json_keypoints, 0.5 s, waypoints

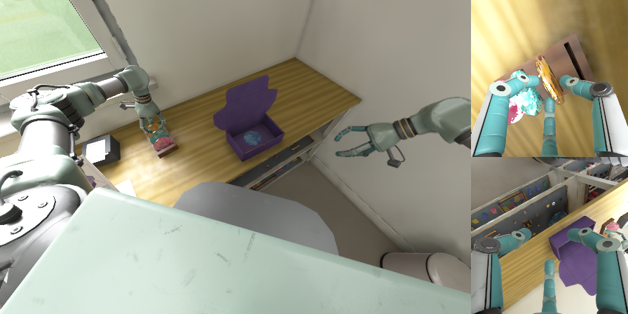R 504 -280 180, -2 58 -82, 4 82 57, 62, tips 0 -39 147, 34 20 146, -34 19 146. L 483 531 83, -14 10 -99, 61 79 0, 37, tips 0 27 147, 23 -13 146, -23 -13 146. Base. Head 15 59. Camera 91 18 662, 49 13 -86, 26 -97 0
{"right": {"points": [506.1, -348.5, 277.7, 502.0, -313.2, 156.0, 505.2, -245.9, 203.2], "thumb": [0.0, -39.4, 146.9], "index": [33.6, 19.6, 146.4], "middle": [-33.8, 19.5, 146.5]}, "left": {"points": [499.8, 518.6, 201.5, 500.6, 553.3, 83.2, 466.0, 508.6, 83.3], "thumb": [0.0, 26.5, 146.6], "index": [22.9, -13.0, 146.2], "middle": [-22.6, -12.8, 146.3]}, "base": [0.0, 0.0, 0.000], "head": [0.261, 1.032]}

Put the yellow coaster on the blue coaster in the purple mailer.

{"right": {"points": [506.2, -348.7, 277.6, 502.1, -313.3, 155.8, 505.3, -246.0, 203.1], "thumb": [0.0, -39.5, 146.9], "index": [33.8, 19.6, 146.4], "middle": [-33.9, 19.5, 146.4]}, "left": {"points": [499.8, 518.8, 201.5, 496.0, 547.6, 83.3, 470.5, 514.6, 83.4], "thumb": [0.0, 17.6, 146.6], "index": [16.4, -9.6, 146.3], "middle": [-16.0, -9.3, 146.4]}, "base": [0.0, 0.1, 0.000], "head": [0.259, 1.032]}
